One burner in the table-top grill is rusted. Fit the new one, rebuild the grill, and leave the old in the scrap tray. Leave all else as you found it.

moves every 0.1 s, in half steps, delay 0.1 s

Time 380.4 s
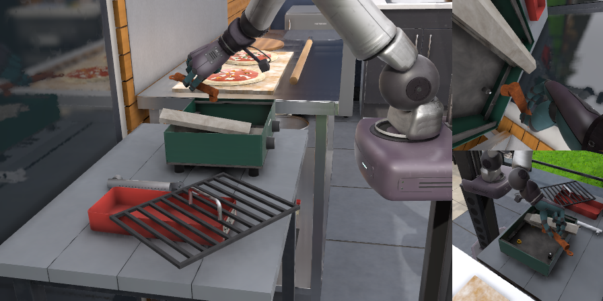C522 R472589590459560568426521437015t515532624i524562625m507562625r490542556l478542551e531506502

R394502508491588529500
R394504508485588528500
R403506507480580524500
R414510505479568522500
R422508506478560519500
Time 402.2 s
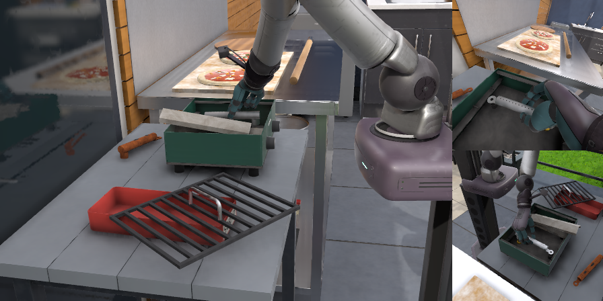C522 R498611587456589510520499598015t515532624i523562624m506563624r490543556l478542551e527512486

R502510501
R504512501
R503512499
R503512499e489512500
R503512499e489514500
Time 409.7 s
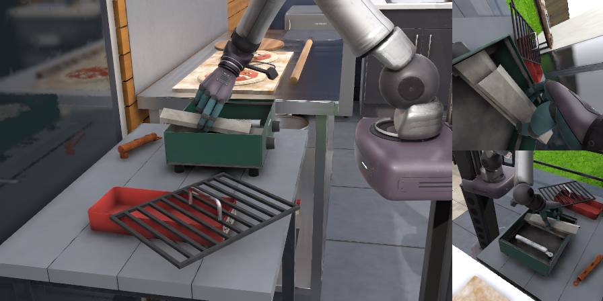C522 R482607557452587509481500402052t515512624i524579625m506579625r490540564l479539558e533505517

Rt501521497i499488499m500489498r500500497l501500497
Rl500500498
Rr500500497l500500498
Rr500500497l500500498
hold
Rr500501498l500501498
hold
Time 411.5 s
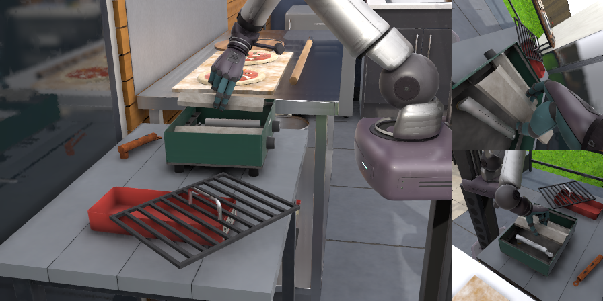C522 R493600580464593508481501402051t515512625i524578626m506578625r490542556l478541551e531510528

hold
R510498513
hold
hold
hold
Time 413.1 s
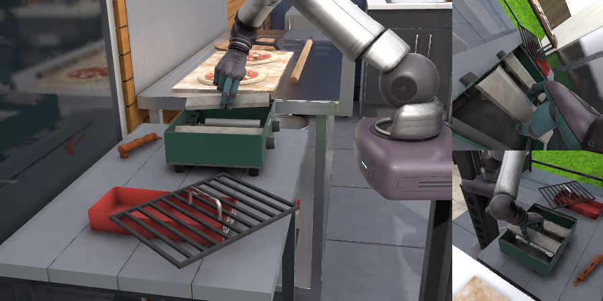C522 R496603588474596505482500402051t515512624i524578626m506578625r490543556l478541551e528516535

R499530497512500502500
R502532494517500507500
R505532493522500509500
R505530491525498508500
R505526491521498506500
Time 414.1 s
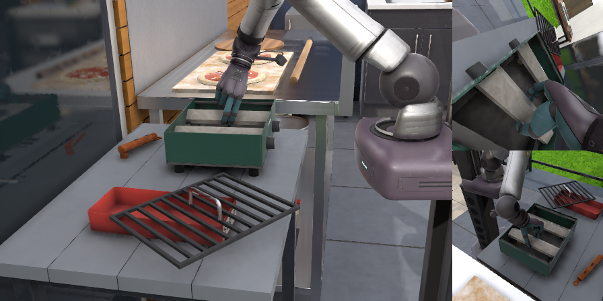C522 R496613586470593520483515403051t515512624i524578626m506578625r490543556l478541551e526515529

R503502499486500503500
R502504501481500505500
R503504503479500505500
R503506503479500505500
hold
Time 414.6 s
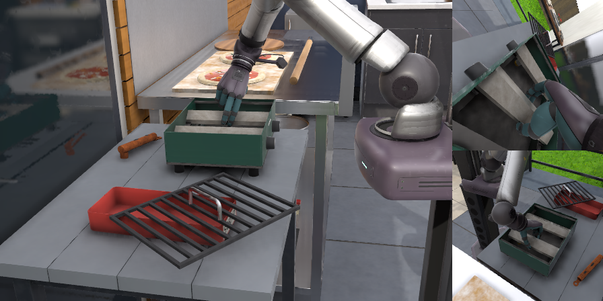C522 R496614587467594510482505402051t514512624i524577626m506577625r490543556l478541551e526518534

hold
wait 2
Rt501516498i500493499m500493498
R503496499t500506500i500498500m500498500
R501482498500500500500t500499500i500501500m500501500
R501466498t500497500i500503500m500503500
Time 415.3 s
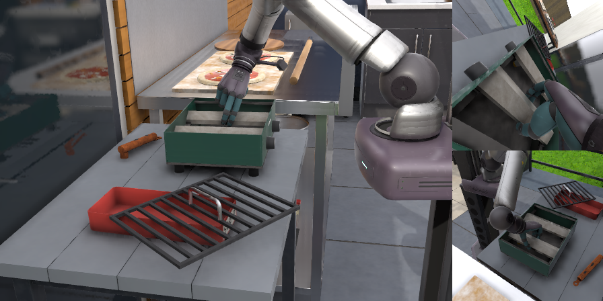C522 R497614587467594506482500402051t515511624i524577626m506577625r490543556l478541551e527520537

R501450498t500495500i500505500m500505500
R503440499t500493500i500510500m500510500r500498504l500500503
R503444499t500497500i500508500m500508500r500499504l500499503
R502450501i500504500m500504500r500498507l501498506
R503468499t500502500
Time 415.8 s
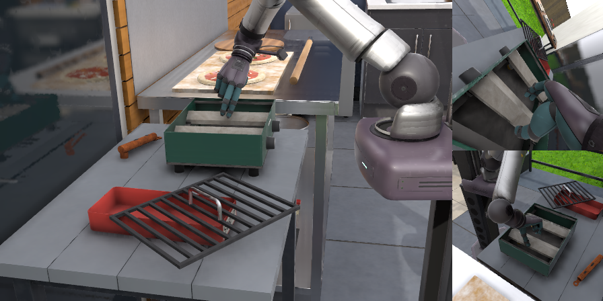C522 R496606587467594506482500402068t515504624i524587626m506587626r490542559l478541553e529516535

Rr500500504l500500503
Rr500500502l500500502
Rr500500502l500500502
hold
Rr500499501
Rt501500500
Rt517509501i500509498m500504500r500500502
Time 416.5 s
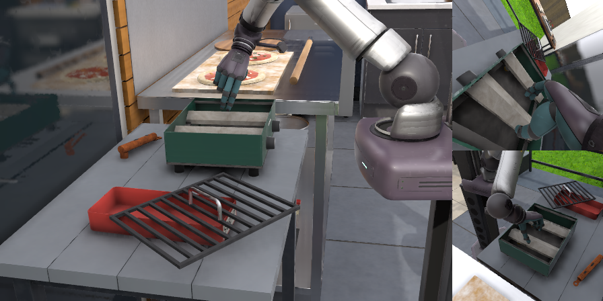C522 R497602587467594506482500402066t515506624i524588626m506587626r490540565l478539559e530514534

Rt543530495i501523495m500517500r499501519l500499506
Rt554555479i502544481m499539495r496523546l497507530
Rt538571461i502539480m498555482r493573548l487542544
Rt497573454i502528480m498546477r493600513l478576524
Rt483548467i501513488r496580486l483571499
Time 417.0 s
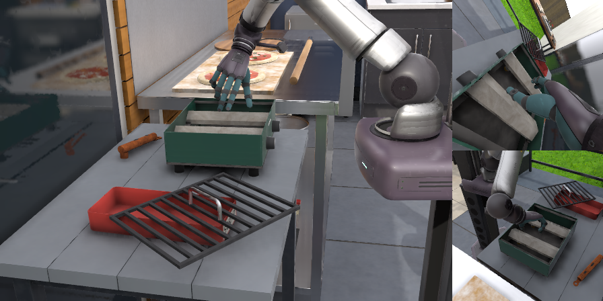C522 R497602587467594506482500402051t576569598i526632608m505637616r485584621l470560601e530514534

Rt485521486i500506494m499504496r500531485l494535489
Ri499494505m500494505r500505496l500511492
Rt502498502i498472514m500477514r501489507l501500500
Rt504495504i497453509m500455513r502469511l504486506
Rt504495504i498454500m500447502r503451505l507466506
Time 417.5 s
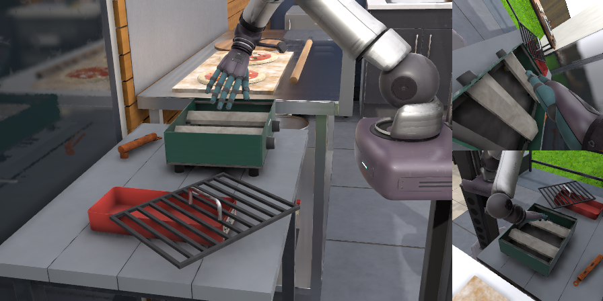C522 R497602587467594506482500402012t560601576i525622611m504635615r483632608l460615593e530514534

Rt502497503i499469492m500458492r503454496l508459498
Rt503497501r502473493l505472494
Rt502498501
Ri500498499r500496498l500496497
R501498496500498500500l500497498
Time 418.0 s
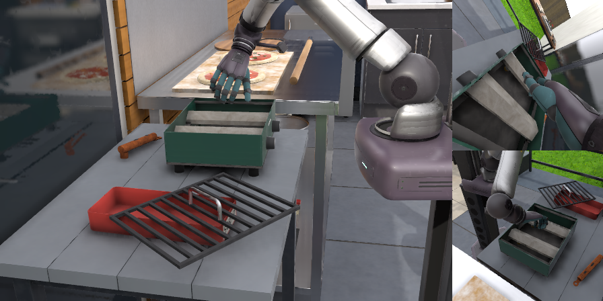C522 R497602587467594506482500402000t564596579i523581605m504584611r487580608l468571593e530514534

R496494481503490499500l500498498
R492490460508478497500
R484488436510464495500
R481488417516454493500
R477488403517444494500
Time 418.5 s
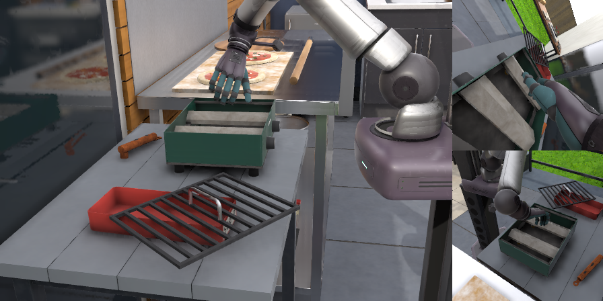C522 R495601580468594505494504400000t565596580i523580605m504584611r487578606l468569591e529513530

R476490390518436492500
R473492376521426491500
R473496365521420491500
R472498356523414492500
R472500350523410492500
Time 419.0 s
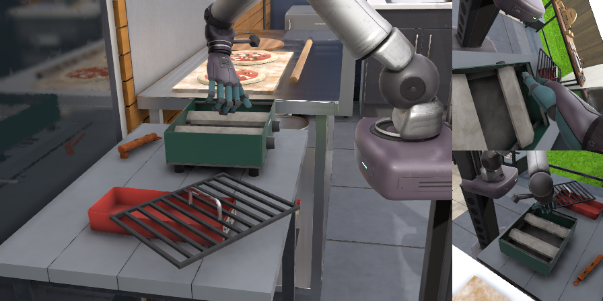C522 R490600558471595504540516410000t565596580i523580605m504584611r487578606l468569591e530508513

R473502344523406492500
R472504341525402490500
R473506337525400490500
R473508337525400490500e526504383
R477510339523400492500e523524363
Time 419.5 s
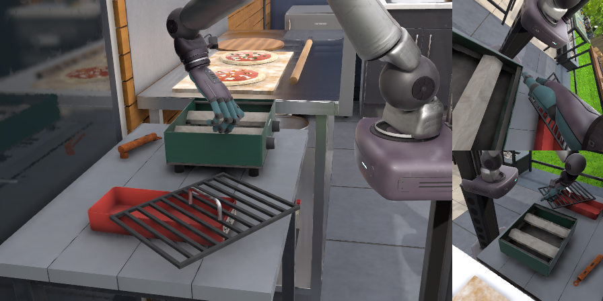C522 R485601527475597502587523456000t565596580i523580605m504584611r487578606l468569591e534504492

R478512341523402492500e524544340
R481512345521406491500e529560331
R484510348521410491500e539570333
R487510358521414491500e548578343
R487510366520420493500e556584356
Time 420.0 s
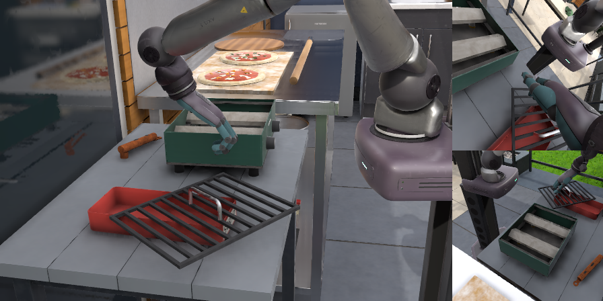C522 R480603496480598501596520521000t565596580i523580605m504584611r487578606l468569591e540511463

R491510379520428493500e558586372
R493508392517436494500e557584391
R495506408515444495500e552576411
R497504426512454496500e546564432
R498502450510470497500e530544456
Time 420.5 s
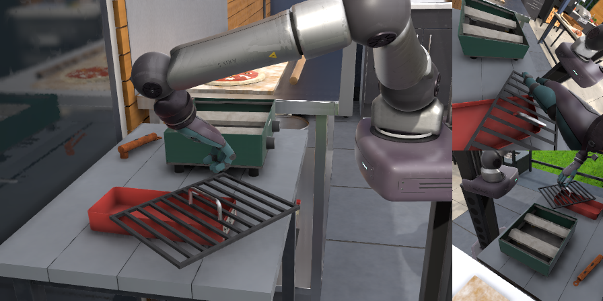C522 R479605474483598505577510563000t565596580i523580605m504584611r487578606l468569591e551527438

R500500472504484500500e518524477
hold
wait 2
R503500503
R503502503
R503520503
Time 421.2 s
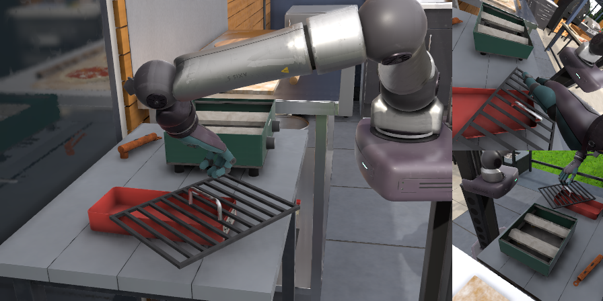C522 R478605469483598506570508571000t565596580i523580605m504584611r487578606l468569591e555532433

R503542503
R503564503
R501574503501500498500
R495568496
R487554489
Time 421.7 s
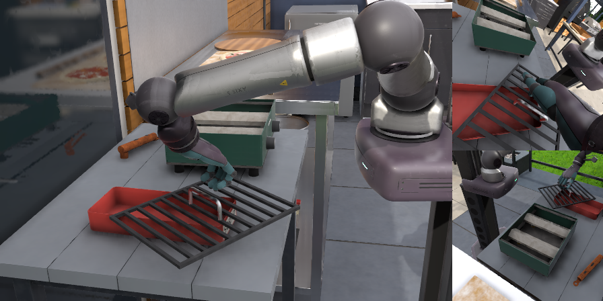C522 R479613469483598506570508571000t565596580i523580605m504584611r487578606l468569591e553536431

R481532482
R478516479
R484506485
hold
hold
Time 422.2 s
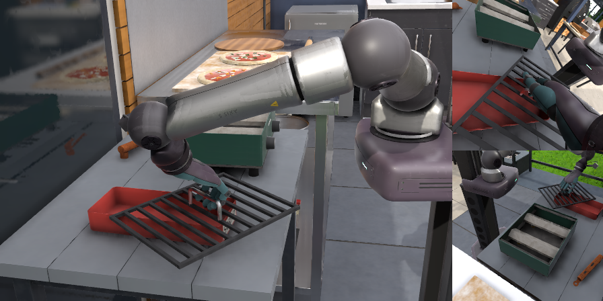C522 R475621466484598507570507571000t565596580i523580605m504584611r487578606l468569591e549541431

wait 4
R501496503
hold
hold
R501498503499502502500i499476480m501473478r501475478
R501496503t499500500i500493495m500493495r500493495l501495496
R501498503497502501500t498501500i500495497m499495497r502496497
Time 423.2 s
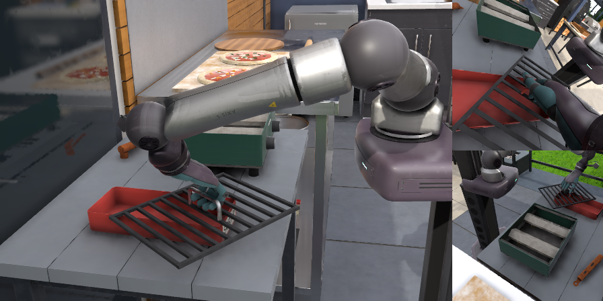C522 R475621466483598506570507571000t565596580i522566596m507567600r486563596l468569591e549542431

R503496503t497501500i500496497m498496496r502497497l501495496
R504498506t496502499i500495496m499494496r501495496l500496498
R506498507i500495496m500494495r500495496l500496497
R508498507t496502499i500496495m500495495r500496496l501496497
R508500507t496502499
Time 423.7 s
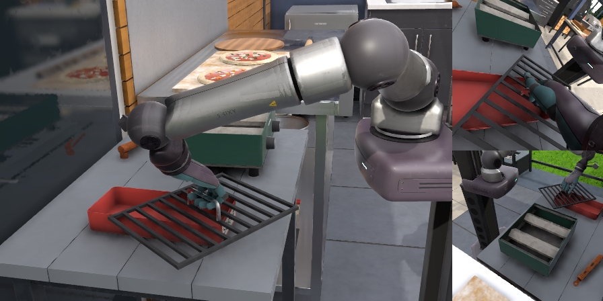C522 R475621466483598506571509570000t560598579i523562594m505564597r488560594l469561586e549541431

R508500507t496502499i500497497
R508500507i500497497m500497496r500497497l500498499
R508500507t498501500i500497497l500498499
R506500507i500497497m501497496r500498497
Rt499500500i500497497m501498496r500498497l500498499
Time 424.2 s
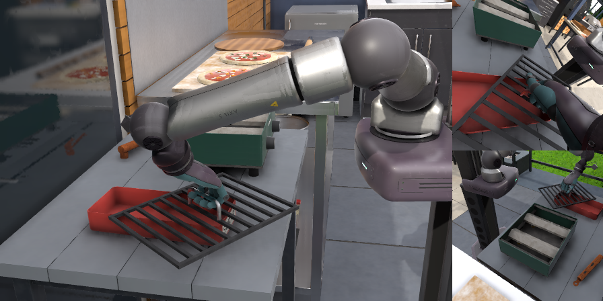C522 R476622467483598506571508570000t555600578i523557588m505558590r488555588l470558584e550541431

R505500504i500498497m500498497
R503498503i499498497m500498497r500498497l500499499
R503496503m500498497l500499499
R501486503r500499498
R504476501i500499498m500499498r500499498
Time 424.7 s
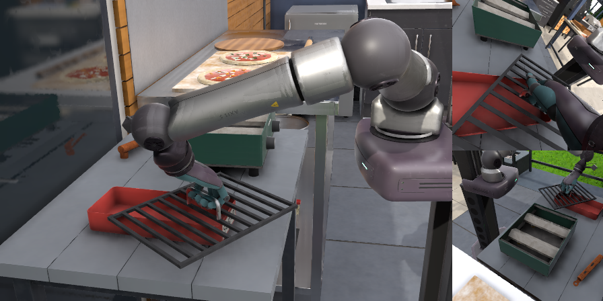C522 R476622468483598505571508570000t555600578i523554586m505554585r488552583l470556582e550541431

R504458501m500499498
R505442504
R504424512501498498500r500499499
R506414524501496498500i500499499m500499499e513474505
R508400540501494498500e514480501
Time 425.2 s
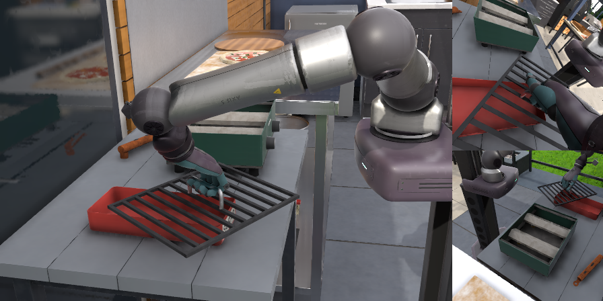C522 R476614468482598505570509570000t555600578i522554585m505553583r488551581l470556583e551538432

R509398555501492498500e516478502
R511406571501488498500m500500499r500500499e513484501
R514424585501484498500e508490501
R516448603501482498500e501508496
R517468618501480498500e493512497
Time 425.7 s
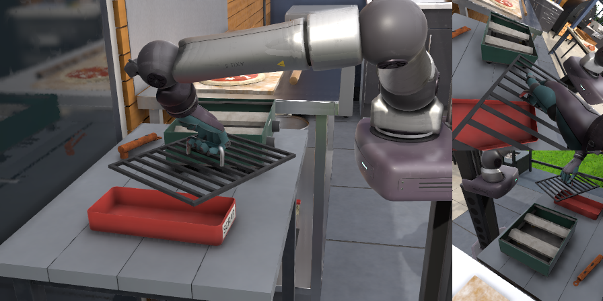C522 R477598480482598504565509575000t555600578i522553586m505553581r488551580l470556583e555534432

R521484635501476498500e482522497
R522490648501474498500e473510509
R523492657503472499500t501500500
R523492661503472499500t501499500e456498526
R524492664503472499500e448492535
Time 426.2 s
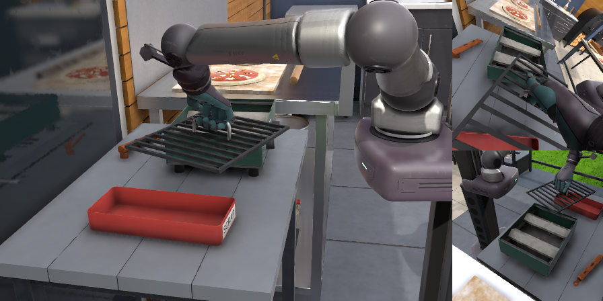C522 R480597507482598501552509585000t555600578i522553586m505553581r488551580l470556583e552535432

R524492664503472499500t501499500
R524492664503472499500
R525492662503472499500
R524492655503474499500t501500500
R522494644503476499500
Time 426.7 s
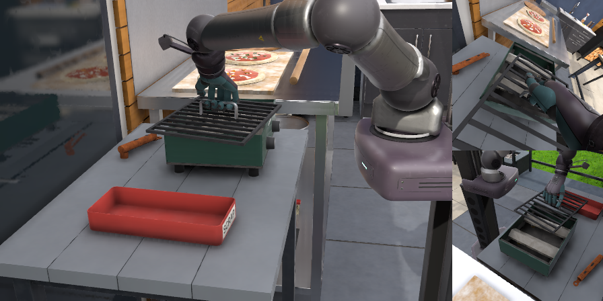C522 R484597538482598497535509593000t556599578i522553586m505553581r488551580l470556583e542530442

R519492628502478501500
R517494612502480501500
R513500595502484501500
R512510580503486499500
R508518561503490499500
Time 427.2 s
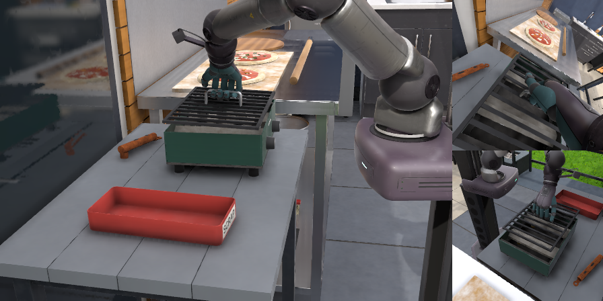C522 R487598561482598494521509597000t557599578i522553586m505553581r488551580l470556583e533520460

R508518546503492499500
R506512528
hold
hold
hold
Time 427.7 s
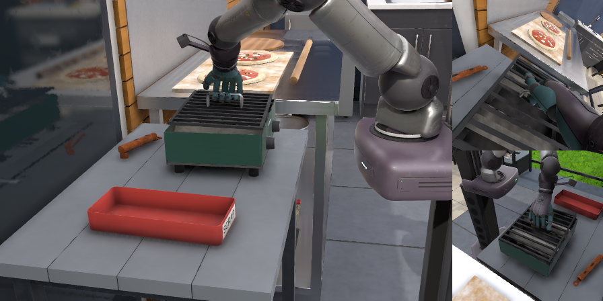C522 R488602568482598494517509598000t557599578i522553586m505553581r488551580l470556583e529517468

hold
hold
R503494499501500496500
R503496499501502492500
R503498499500502489500
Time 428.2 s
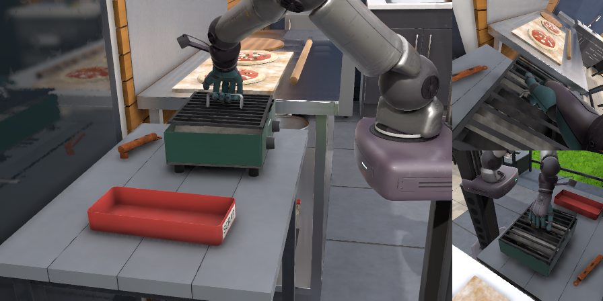C522 R488602568483598494517509598000t557599578i522553586m505553581r488551580l470556583e529518468

R503500499500502489500
R503500499500502489500
R503500497500502489500
R503502499
R503504499500502494500
